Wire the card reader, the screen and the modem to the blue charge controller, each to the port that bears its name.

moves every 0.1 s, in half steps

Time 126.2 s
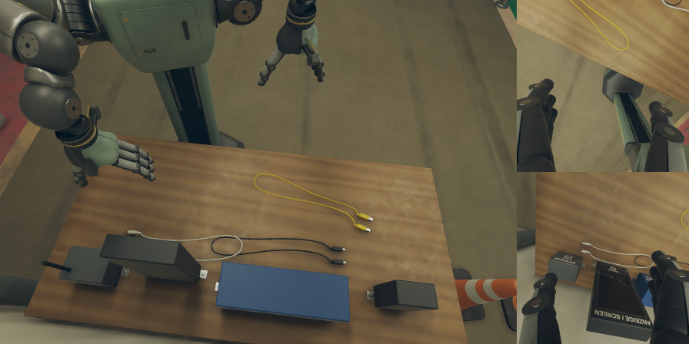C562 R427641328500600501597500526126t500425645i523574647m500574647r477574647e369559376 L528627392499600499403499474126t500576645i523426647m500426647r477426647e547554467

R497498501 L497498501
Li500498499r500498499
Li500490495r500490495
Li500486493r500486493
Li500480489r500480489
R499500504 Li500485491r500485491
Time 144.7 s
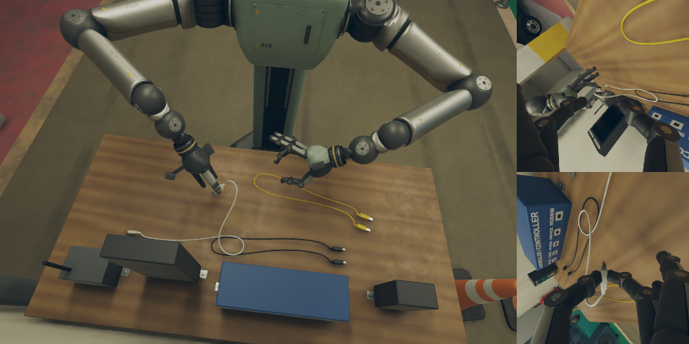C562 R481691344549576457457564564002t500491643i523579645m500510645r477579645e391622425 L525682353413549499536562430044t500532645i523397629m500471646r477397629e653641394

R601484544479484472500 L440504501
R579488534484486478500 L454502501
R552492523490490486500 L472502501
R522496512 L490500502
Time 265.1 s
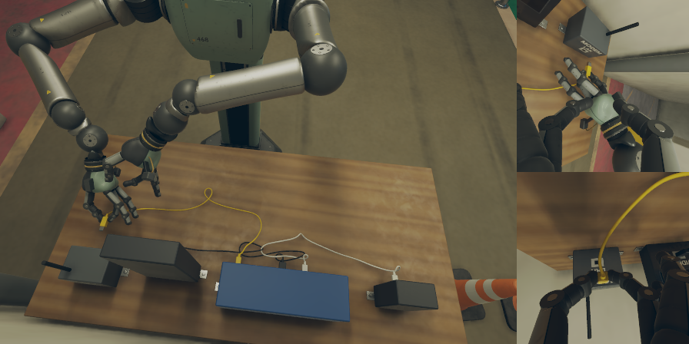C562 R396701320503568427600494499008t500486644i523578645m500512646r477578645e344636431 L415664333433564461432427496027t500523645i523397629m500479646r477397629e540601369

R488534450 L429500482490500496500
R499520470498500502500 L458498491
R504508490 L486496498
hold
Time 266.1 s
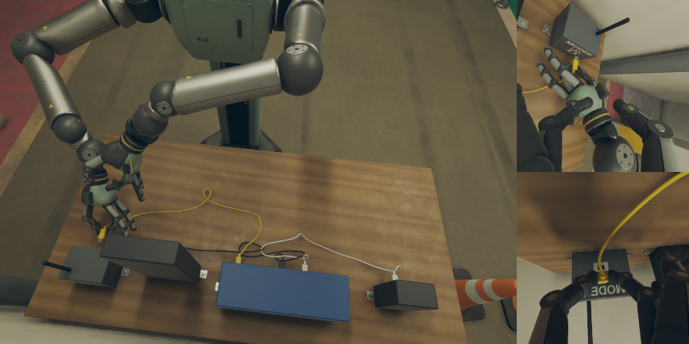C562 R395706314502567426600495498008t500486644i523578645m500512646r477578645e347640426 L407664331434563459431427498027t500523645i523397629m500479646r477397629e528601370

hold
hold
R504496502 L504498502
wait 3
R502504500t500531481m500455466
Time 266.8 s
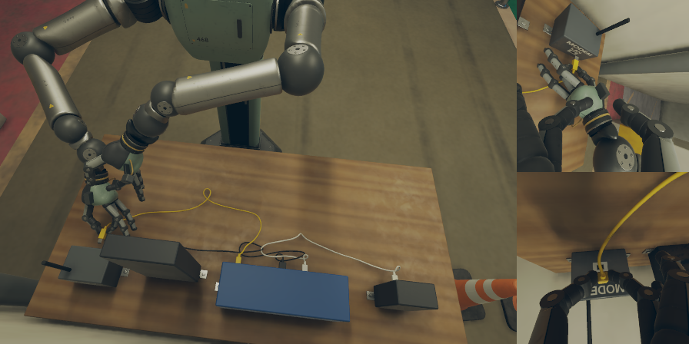C562 R395705314502567426600495498008t500486644i523578645m500512646r477578645e347640426 L408664331434563459431427498027t500523645i523397629m500479646r477397629e529601370

R502512498t500533479m500453463
R502520498t500533478m500452461
R504522496500502500500
R502524494
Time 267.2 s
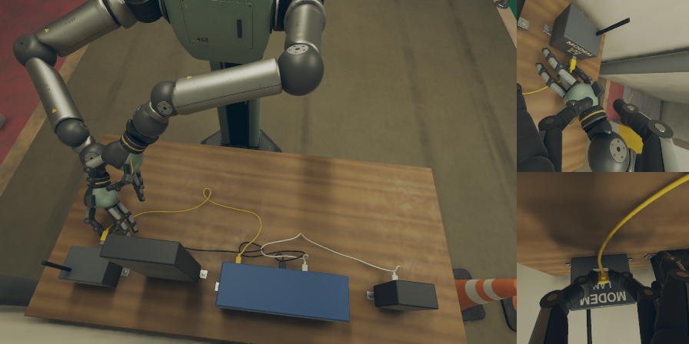C562 R395710313502568426600495498008t500487643i523578645m500512646r477578645e348641425 L408664331434563459431427498027t500523645i523397629m500479646r477397629e529601370

R500518490
R502510488498500500500
R502502490
R502498496
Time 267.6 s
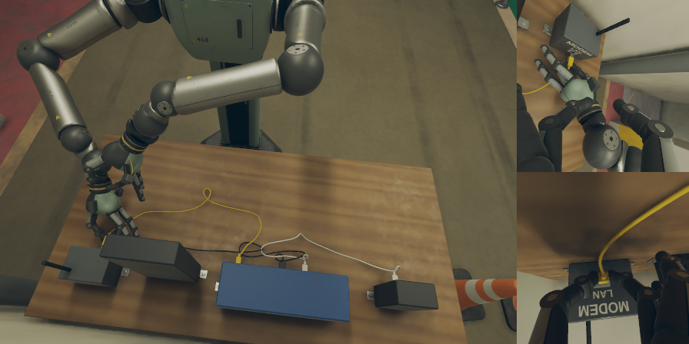C562 R395713311501567426600495498007t500487643i523578645m500512646r477578645e349643424 L408664331434563459431427498027t500523645i523397629m500479646r477397629e529601370

hold
hold
R500496500
R498496498
R500496494
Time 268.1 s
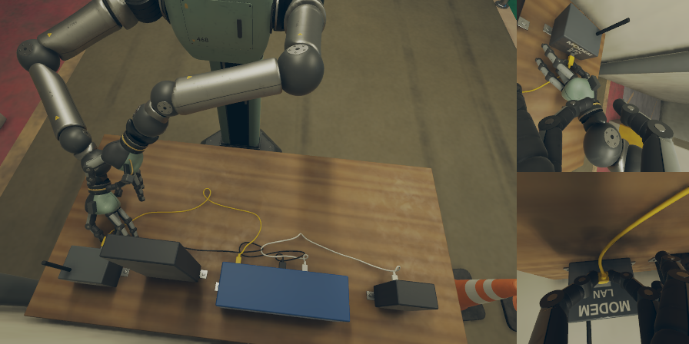C562 R395713310501567426600495498007t500487643i523578645m500512646r477578645e349643423 L408664331434563459431427498027t500523645i523397629m500479646r477397629e529601370

R502496492
R502496490
R500494488
R500494486
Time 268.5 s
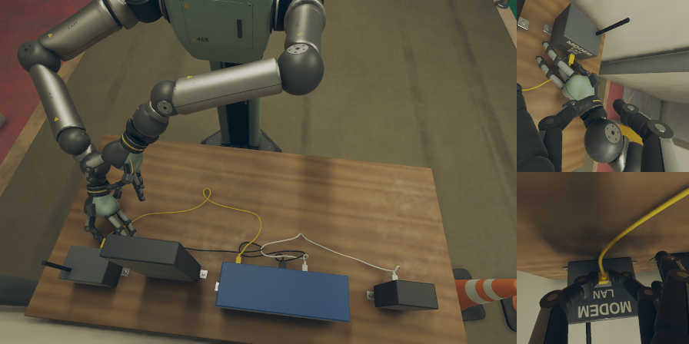C562 R395713308501567426600495498007t500487643i523578645m500512646r477578645e350643422 L408664331434563459431427498027t500523645i523397629m500479646r477397629e529601370

R497494484e508494486
Rt500531480
hold
hold
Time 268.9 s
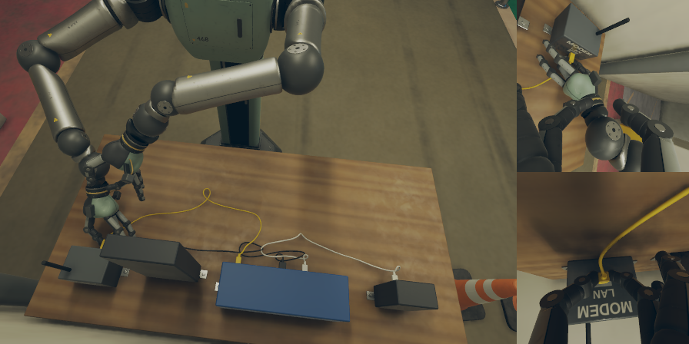C562 R394713308502568426600495498007t500487643i523578645m500512646r477578645e350642421 L408664331434563459431427498027t500523645i523397629m500479646r477397629e529601370

R498494486
R497492482
R495490478
R495492476
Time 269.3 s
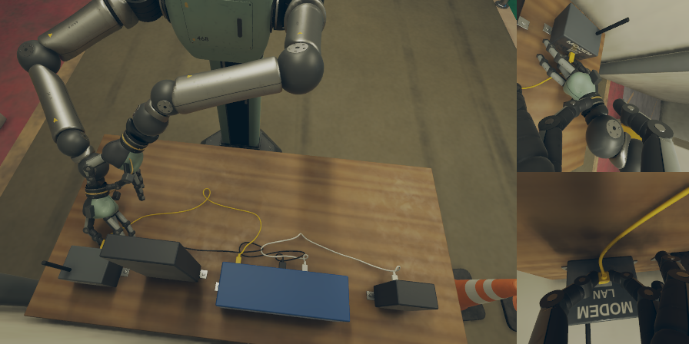C562 R394713307502568427600495498007t500488643i523578645m500512646r477578645e351643420 L408664331434563459431427498027t500523645i523397629m500479646r477397629e528601370

hold
hold
hold
hold
R500492490
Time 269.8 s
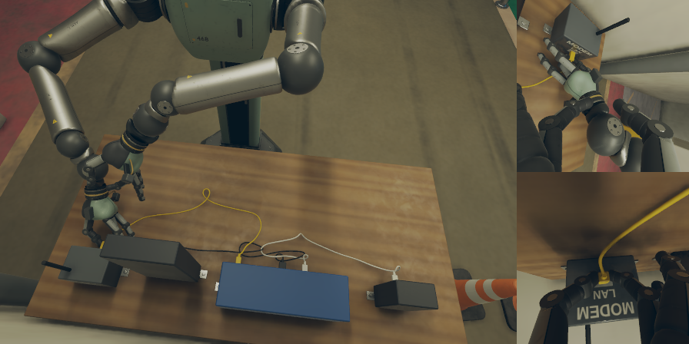C562 R394713306502568427600495498007t500488643i523578645m500512646r477578645e351643420 L408664331434563459431427498027t500523645i523397629m500479646r477397629e528602370

R500492496
R500494502
R502494506
hold
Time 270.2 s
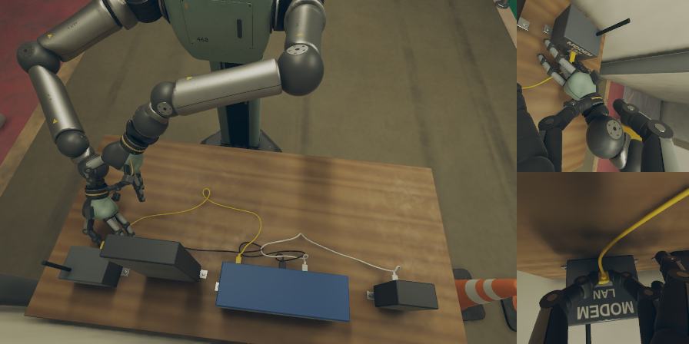C562 R394713306502567426600495498007t500487643i523578645m500512646r477578645e350643421 L408665331434563459431427498027t500523645i523397629m500479646r477397629e529601370

L504496504498500500500
hold
hold
Rt500525486m500460474 L532500507512492506500t500502500m500497500
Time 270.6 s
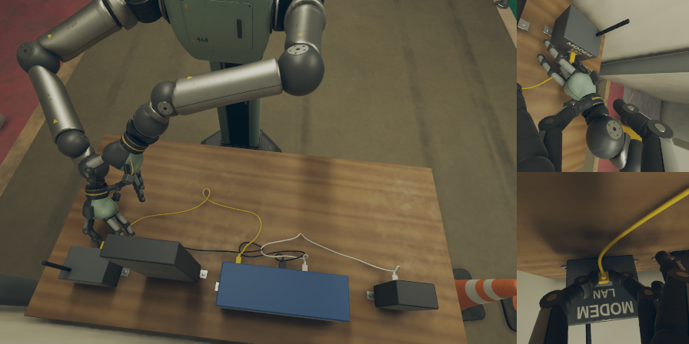C562 R394713306502567426600495498007t500487643i523578645m500512646r477578645e350643421 L408664331434563458431427499027t500523645i523397629m500479646r477397629e529601370

Rt500509496m500484493 L566504510524484513500t500506500m500494500
Rt500499500m500499500 L598508509535476519500t500509500m500491500e596520493
R502496504m500500499 L614512510543470521500t500511500m500489500e614526500
Rt500500499m500500499 L619512514547468521500t500512500m500488500
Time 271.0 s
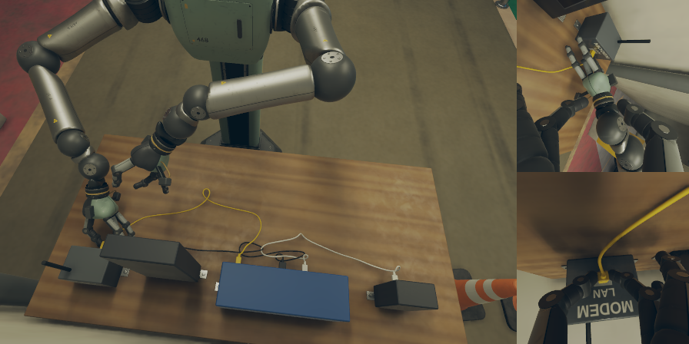C562 R394712307501567426600495498012t500485644i523578645m500514647r477578645e350643421 L427666333433564462444423469042t500531645i523397629m500471646r477397629e549605369

R500496506t500500499m500500499 L619512514547468521500
R501486518t500498500m500501500 L618512512547468523500
R503476534t500492501i500508496m500507500r500508496 L619514514547468523500
R502464548500498498500t500488502i500516491m500512500r500514493 L619514516545468523500e614532550
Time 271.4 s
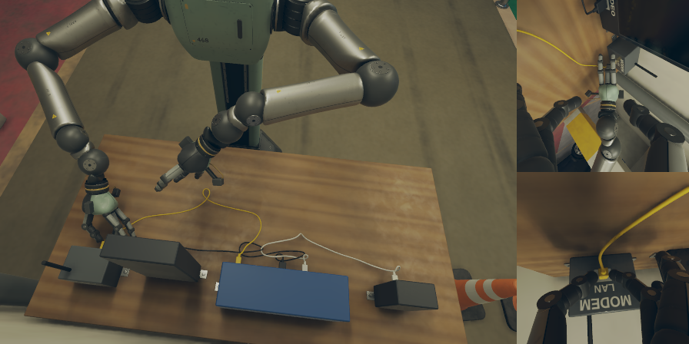C562 R394711309501567426600495498014t500484643i523578645m500516646r477578645e348642424 L449669335431565468466432436058t500538645i523397629m500463646r477397629e576614375

R500458558502496496500t500485501i500517490m500513500r500514492 L617512516545468523500
R498458564502492490500t500485501i500516489m500513500r500513491 L619512514547468523500
R496462566503486484500t500485500m500511500r500512491 L619514514547468523500
R494464566503480480500t500488500i500507494m500509500 L617514514545468521500
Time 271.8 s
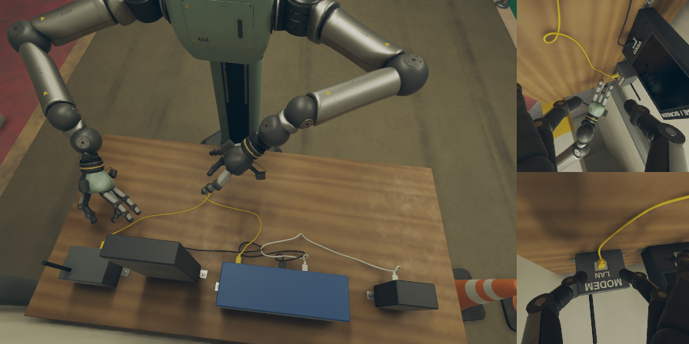C562 R394701324511568427599488504047t500467645i523598633m500532647r477596634e341636437 L478673339427562473499459409059t500539645i523397629m500462646r477397629e600621391

R494466566503476476500t500493500i500504497m500506500r500506495 L619514514545468521500
R494468566505476474500i500503498r500503497 L617514514545468523500
R492468566505476474500 L617514514547468523500e559506594
R492468566505476474500 L617514514547468523500e551500588
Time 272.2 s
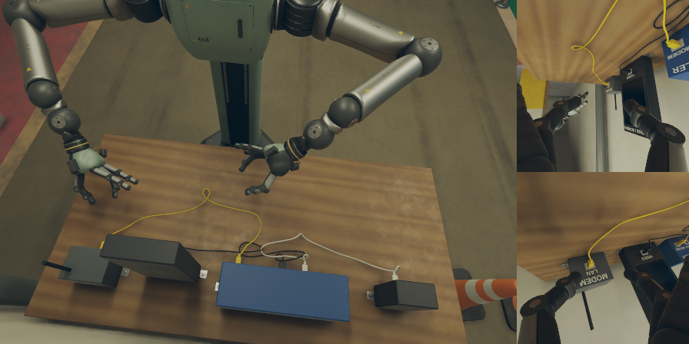C562 R393694338535566433593470520059t500461645i523603629m500537646r477602629e336630453 L504676342423558475527495404059t500539645i523397629m500462646r477397629e616624412

R492468566505476474500 L618514512547468523500
R492468566505476474500 L619516514547468523500
R494468564505476474500 L617514514545468523500
R494468566503476474500 L617514514545468523500
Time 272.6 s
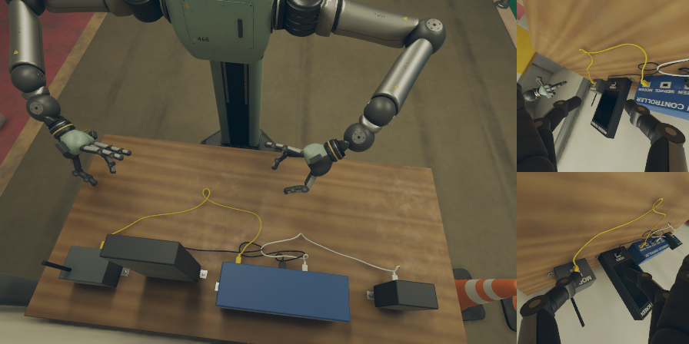C562 R392687353558559444581452534059t500461645i523602629m500537646r477602629e335625466 L530679345419553475547533419059t500539645i523397629m500462646r477397629e624625431

R494470564503476476500 L613514514545468521500
R494476552503480480500 L590510511537474517500
R497482536504486486500 L564506508524484511500
R499490518 L532504503512492506500
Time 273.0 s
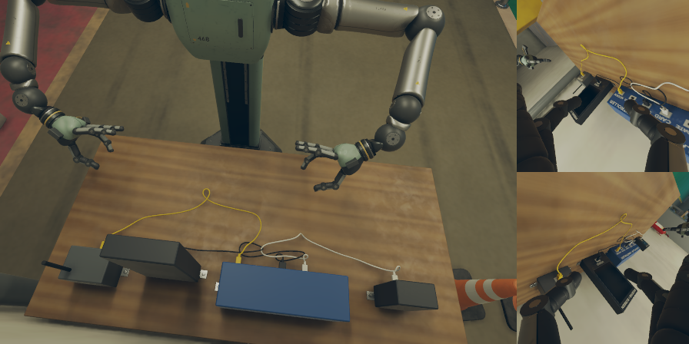C562 R391682365574550455567440543059t500461645i523602629m500538646r477602629e335622473 L551682347417549473555560442059t500539645i523397629m500462646r477397629e626624442

R500496504500498498500
hold
R500500502
L500498504500500500500
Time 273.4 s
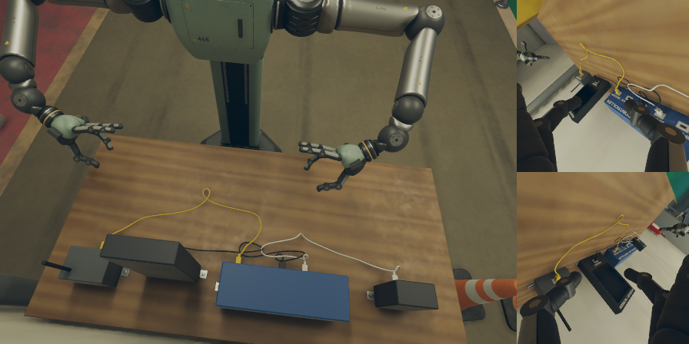C562 R391681365575550456566439544059t500461645i523602629m500538646r477602629e335622473 L552682347417549473555561443059t500539645i523397629m500462646r477397629e626624442

hold
R500500502 L500498502
R498502502
hold
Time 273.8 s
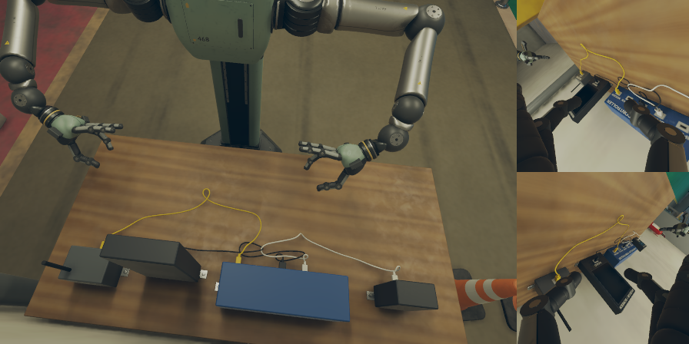C562 R391682365575550456566440544059t500461645i523602629m500538646r477602629e335622473 L552682347417549473555562444059t500539645i523397629m500462646r477397629e626624443

hold
hold
hold
hold
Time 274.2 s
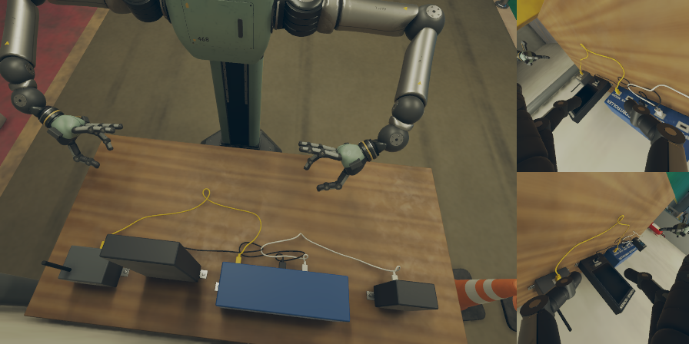C562 R391682365575550456566440544059t500461645i523602629m500538646r477602629e335622473 L552682347417549473555561444059t500539645i523397629m500462646r477397629e626624443

hold
R500498502
hold
hold
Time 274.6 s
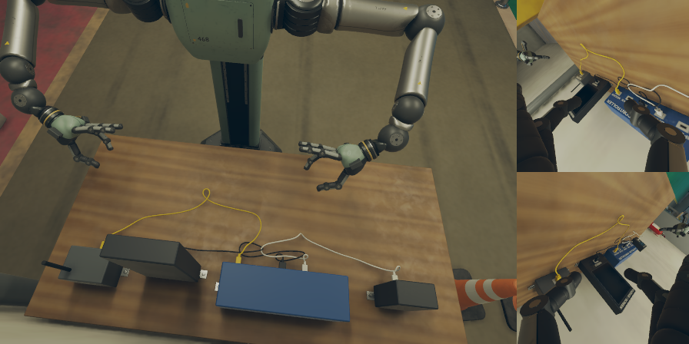C562 R391682365575550456566440544059t500461645i523602629m500538646r477602629e335622473 L552682347417549473555561444059t500539645i523397629m500462646r477397629e626624443

done
